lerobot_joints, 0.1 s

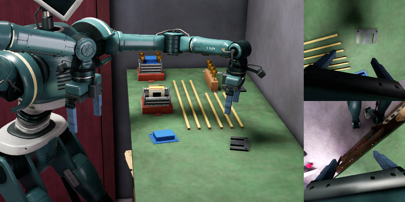R joints -20 133 42 134 -50 73 -118, 291 -198 1051, 0 0 -100, 0 100 0, 110. L joints 80 47 -72 69 -98 101 24, 546 355 930, -7 -1 -100, 5 -100 0, 106. Torso joints 358. Base. Camera 986 -1203 1623, -40 83 -39, 90 44 0
{"right_j1.pos": -19.8, "right_j2.pos": 133.2, "right_j3.pos": 42.3, "right_j4.pos": 134.3, "right_j5.pos": -50.4, "right_j6.pos": 72.5, "right_j7.pos": -118.4, "right_grip.pos": 100, "left_j1.pos": 80.4, "left_j2.pos": 46.8, "left_j3.pos": -72.2, "left_j4.pos": 69.0, "left_j5.pos": -98.3, "left_j6.pos": 101.1, "left_j7.pos": 24.0, "left_grip.pos": 97, "t1.pos": 357.8, "forward.pos": 0.0, "left.pos": 0.0, "turn_left.pos": 0.0}

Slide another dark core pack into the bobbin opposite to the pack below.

{"right_j1.pos": -19.8, "right_j2.pos": 133.2, "right_j3.pos": 42.3, "right_j4.pos": 134.3, "right_j5.pos": -50.4, "right_j6.pos": 72.5, "right_j7.pos": -118.5, "right_grip.pos": 100, "left_j1.pos": 79.9, "left_j2.pos": 37.6, "left_j3.pos": -73.3, "left_j4.pos": 55.7, "left_j5.pos": -102.0, "left_j6.pos": 95.4, "left_j7.pos": 26.8, "left_grip.pos": 97, "t1.pos": 357.7, "forward.pos": -0.1, "left.pos": 0.2, "turn_left.pos": 0.0}
